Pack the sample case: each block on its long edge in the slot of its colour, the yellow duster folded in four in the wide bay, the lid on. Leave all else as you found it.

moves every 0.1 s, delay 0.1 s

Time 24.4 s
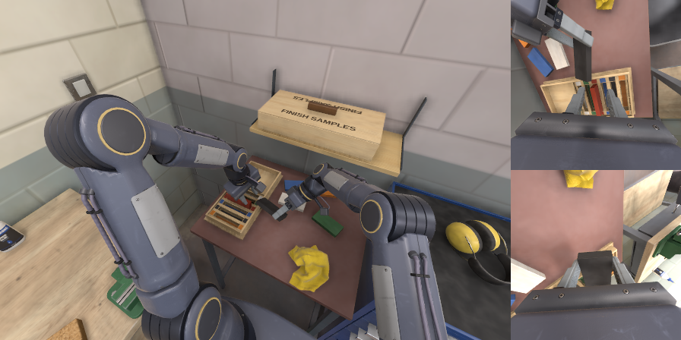C545 R524671361436576485449444435056e568585303 L499650365520596518430527434041e453543306

R490488491487505512500 L506490489502504498500
R490488492487505512500 L506491490502503498500
R490488492487505512500 L505492491502503498500
R489488492487505512500 L504493493
R489487492488505512500 L503495494501502499500
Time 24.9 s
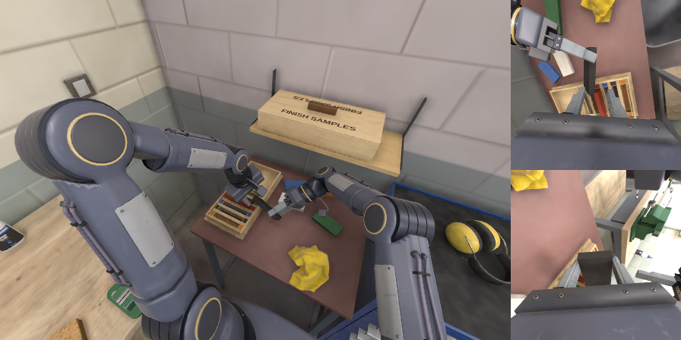C545 R518665357420555475459420457056e572592305 L502646360525595520427532439041e451541299

R490488492488505511500 L503496495
R492490493490504510500 L502496496501501499500
R494492495493503507500 L502496496
R497495496495502504500 L502497497501501500500
hold
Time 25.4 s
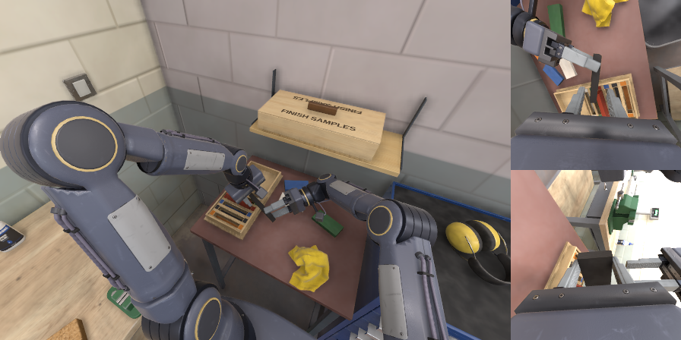C545 R513660354410534473471407477056e576595306 L503644359527594521426534441041e450540297

R500499499499500501500 L501499498
R500499499 L500499498
hold
R500499498501500500500
hold
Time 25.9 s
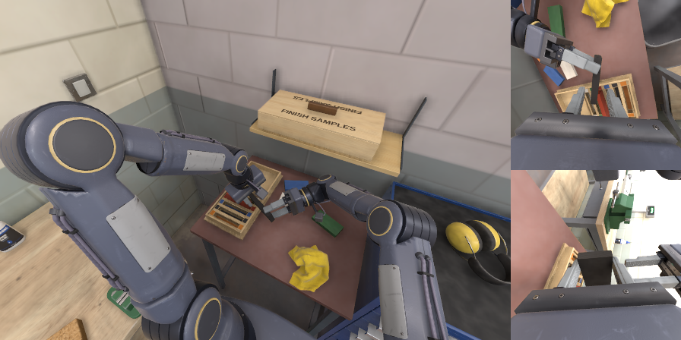C545 R513659354409532473473406480056e576596306 L504643358527594521426534442041e450540297

L501502499
L503508501
L506517503
L508524504500500499500
L508525504500500499460
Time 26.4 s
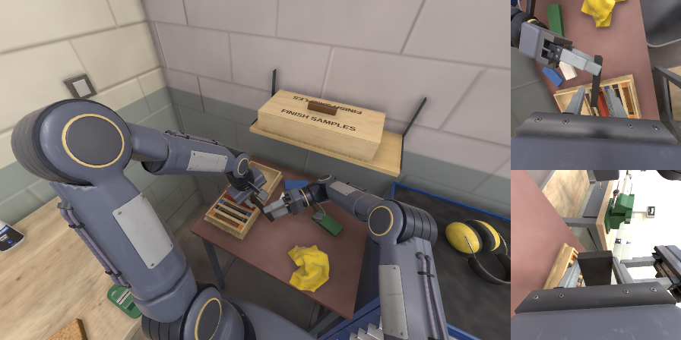C545 R513659354409532473473406479056e576596306 L504646359527594521426534442041e451541301

L505520503500500500500
L504512501
hold
R501499498500500500521
hold
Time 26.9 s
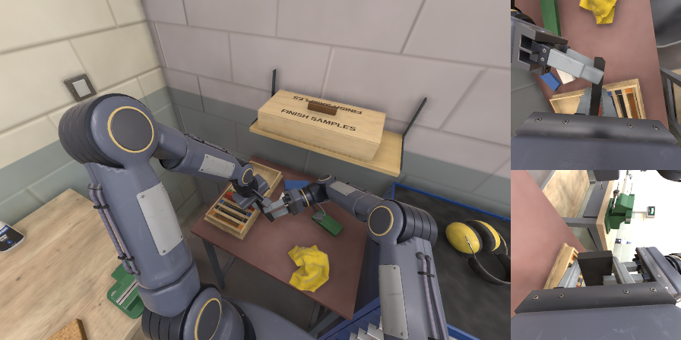C545 R513659354409532473473406479056e576596305 L507656361527594520426534442016e455544309

hold
hold
R500499499
R500499499
R503498499
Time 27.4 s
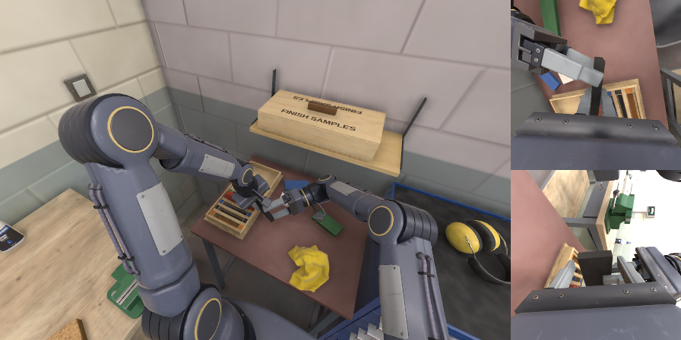C545 R513659354409532473473406479077e576596306 L507656361527594520426534442016e455544309

R508497500
R518494502
R530491503501500499500
R535493495505500495500 L498500500500499501500
R533499481509499490500 L494500502499498501500
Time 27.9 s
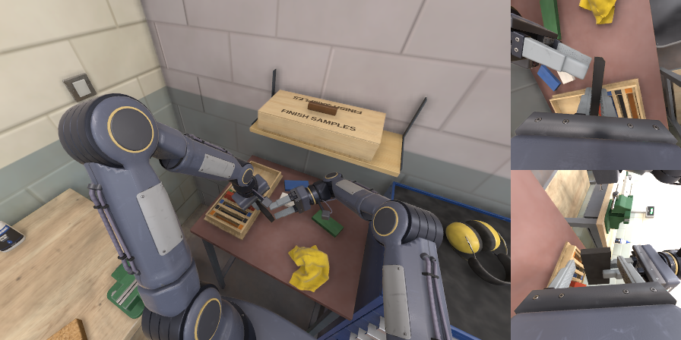C545 R520657355410533473472406479077e579595305 L507656361527594521426534442016e455544309

R528505470511498487500 L487501504497495503500
R526508466511498486500 L478502508494491505500
R525510470511499485500 L471503511493488507500
R526510478512499485500 L466504513492487507500
R528511486512498485500 L464504514491486508500
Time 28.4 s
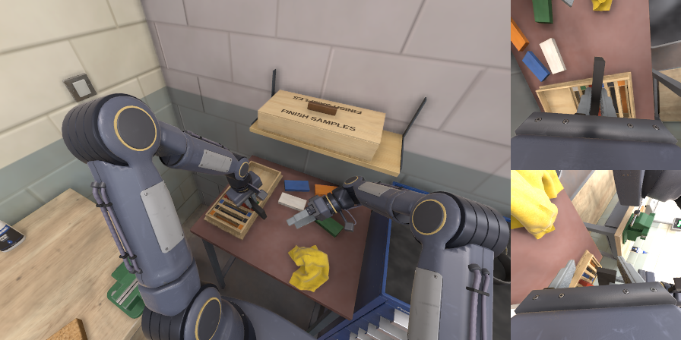C545 R536660343420556480454420462077e585576295 L498658365519597516432524431016e455545311

R529512494511498486500 L464504514491485508500
R531512500511499486503 L466506514492486508500
R532512505512499486500 L468509512493487508500
R532512511512499486500 L477511508495491506500
R533513515511499485500 L488512504497495503500
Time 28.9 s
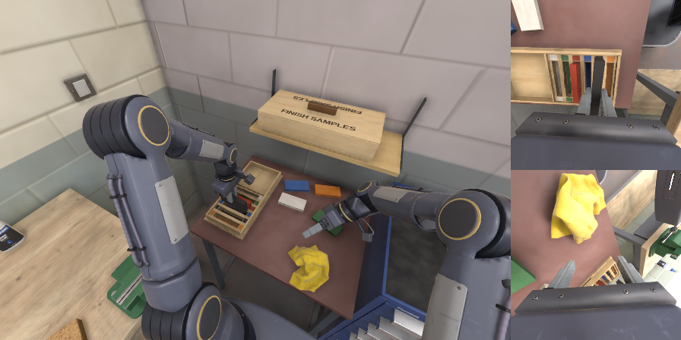C545 R552666341438578494437445445080e585566288 L480661372503600503450504414016e457548318

R534513518511499485500 L497510500
R534513520512499486500 L500505499
R535513522512499486500
R535512523511499486500
R534513522511499486500
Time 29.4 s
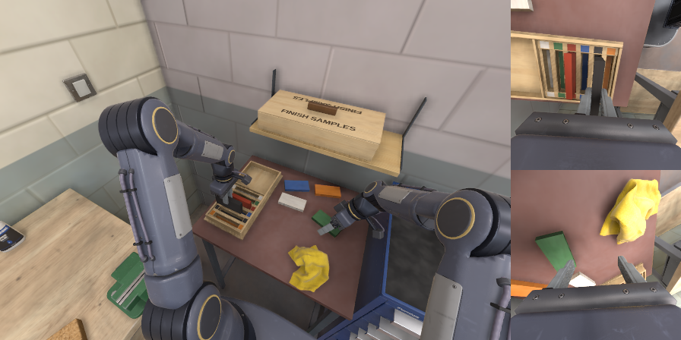C545 R569674352459591511428476435080e584567288 L476666373500600500454500411016e458551321

R531514520511499487500
R523515514508499490500
R512513507504500495500
R504510502
R501504499
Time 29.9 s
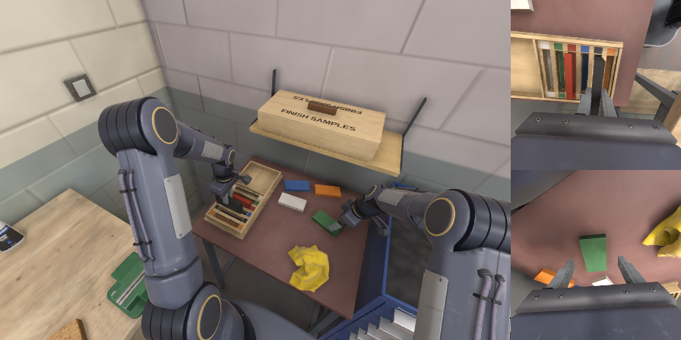C545 R582681361477594525427500432080e584571292 L477666373500600500453500411016e457551321

hold
hold
hold
R500506499 L500505499
R500513499 L500512499
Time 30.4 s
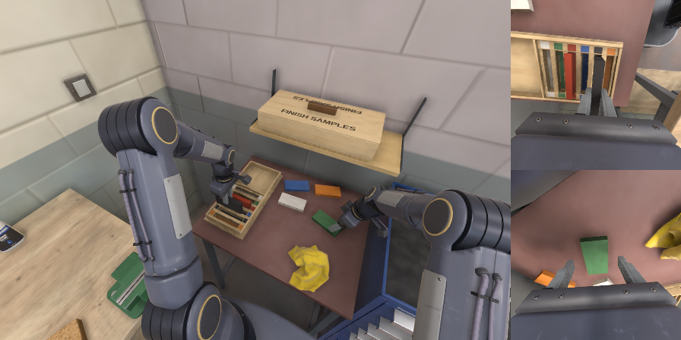C545 R583683361477594525427500432080e585572292 L477666373500600500453500412016e458551321

R499521499 L500520499
R499524499500500500460 L500523498
R500521499500500500460 L500519498
R501515499501500500460 L500514499
R500507499501500500460 L500512499
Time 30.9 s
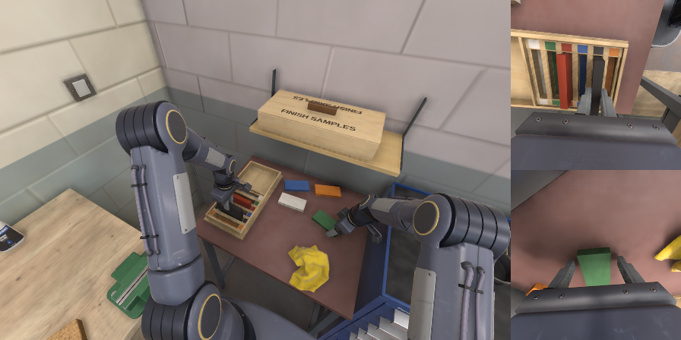C545 R582694361477594525427500432071e586578296 L477676373500600500454500411016e459555327

R500502498500500500460 L500512499
R500500498500500500490 L500513499
R500500498500500500490 L500512499
R500500499500500500490 L501507499
hold
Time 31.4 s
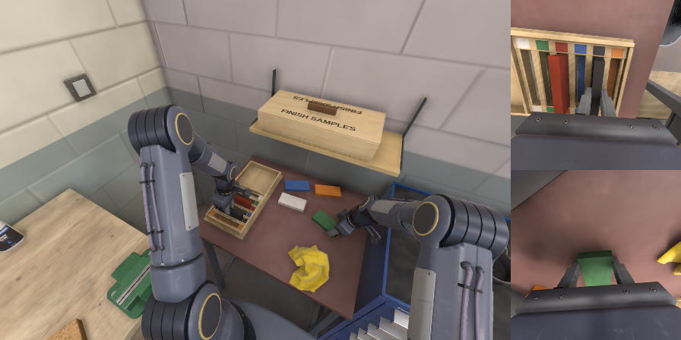C545 R582695361477594526426500432056e587580296 L477683373500600500453500412016e460559332

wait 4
L500499499
hold
hold
hold
R500494499 L500499499500500500510
R500486498 L500499499500500500507
R498474497499500501500
R494465495498500502500
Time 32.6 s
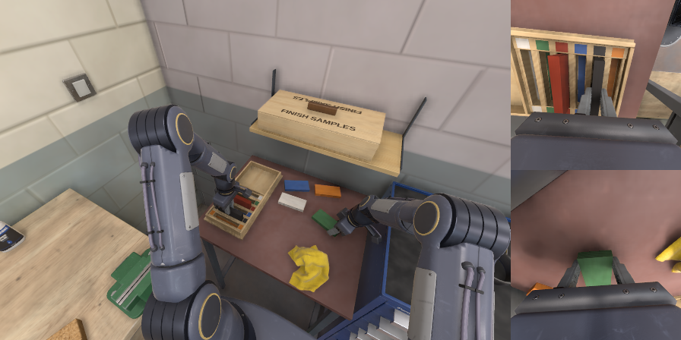C545 R582693361477594525427500432056e586578295 L476683373500600500453500412016e460559332

R482464488495500506500 L500496498
R470470479491500511500 L500493498
R463478474489501514500 L501486499
R462484474489501514500 L501479499501500500518
R462487474489501514500 L501471499
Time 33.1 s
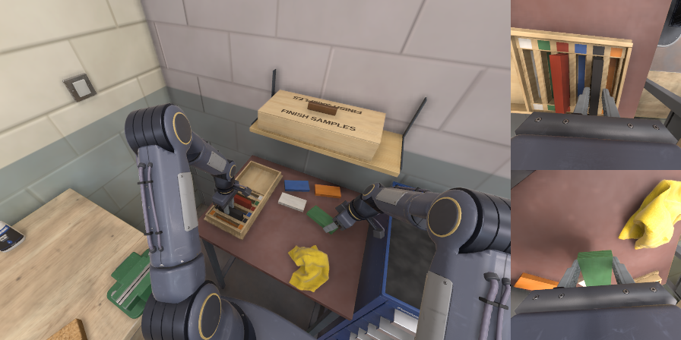C545 R571677354464592515427482434056e583568289 L477680373500600500453500411023e460558330

R461487474488501515500 L502465498500501500500
R461487477488501515500 L508463495502504499500
R463487481489501515500 L514467491504506497500
R463487486488501515500 L519472487505508495500
R464488491488501514500 L522477486506510494500
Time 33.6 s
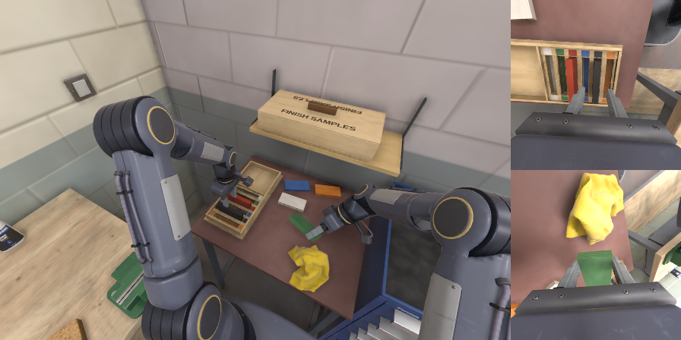C545 R553671342444583498434454441056e583566288 L479665372502600502450503413041e457549318

R464488497489501514500 L523480486507511494500
R465488502489501514500 L523482485507511494500
R466489506489501515500 L523482485506510494500
R466490511489502514500 L523481486506510495500
R467490516489502514500 L523481486506510495500
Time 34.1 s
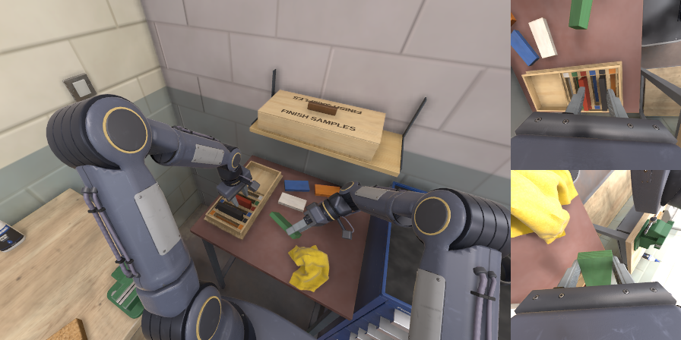C545 R532664341423562482450425457056e582574295 L491653365514598514435520426041e453543307

R468490519489501514500 L521483486506509494500
R471491521490501513500 L518485488505508495500
R474492521491501512500 L515488490504507496500
R482494516494501509500 L511492492503505497500
R490497510496501505500 L507494495
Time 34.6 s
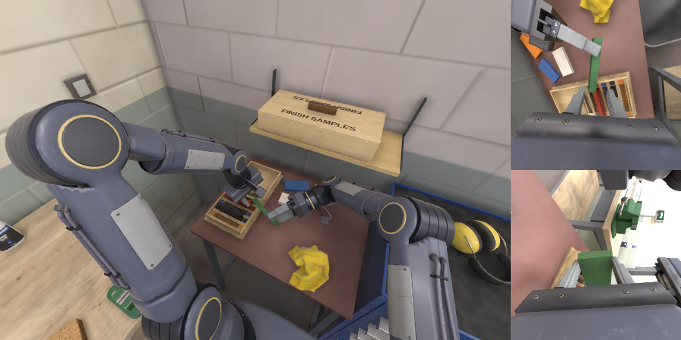C545 R516660351411538473469408475056e578591304 L502645359525595520427532440041e450540298

R496497504498501503500 L504496497501501499500
hold
hold
hold
L502506499
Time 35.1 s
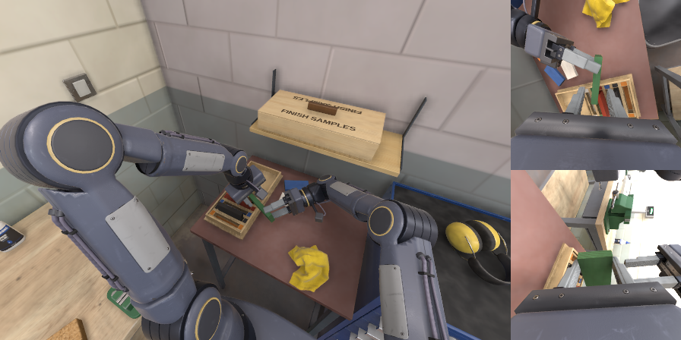C545 R513659354409532472473406479056e577596306 L504643358527594521426535442041e450540296

L504513501
L506521503499500501500
L508525504499500501460
L508522503
L505516502
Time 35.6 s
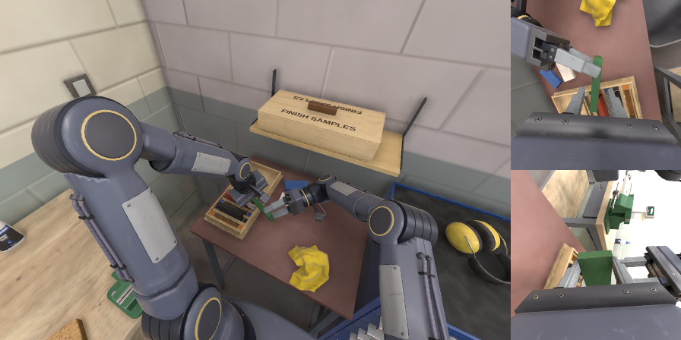C545 R513659354409532473473406479056e577596306 L505650360527594520426533442041e453542305

L502508500
R500499498500500500521
hold
hold
hold
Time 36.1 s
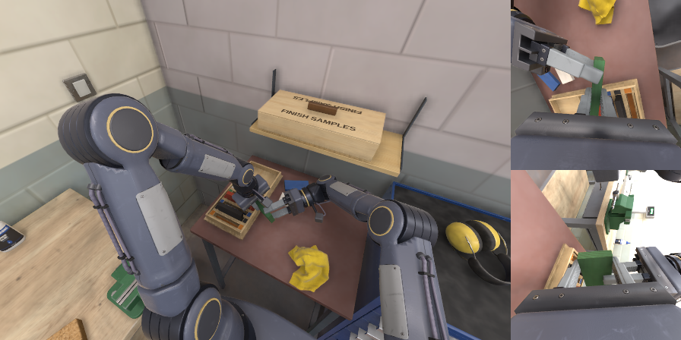C545 R513659353409532472473406479057e576596306 L507656361527594520426533442016e455544309

hold
hold
R501499499
R506497501
R513495502501500500500
R524494500503499498500
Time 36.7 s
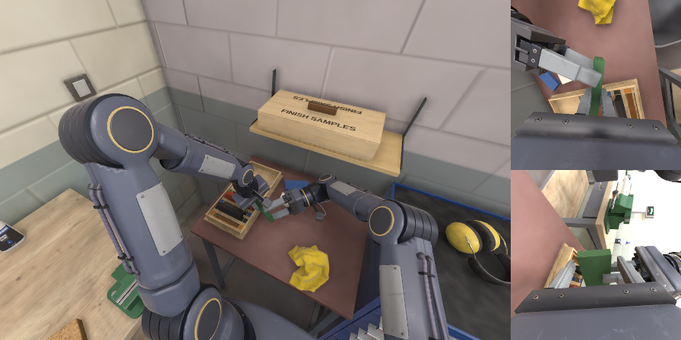C545 R514659354409532472473406479077e577596306 L507656361527594520426533442016e455544309

R531494497505498496500 L500499500
R524499486509496493500 L498499504500498501500
R513507476512494490500 L495500510498496502500
R506512473514493488500 L489502519496493504500
R505514477515493488500 L484503529494490506500
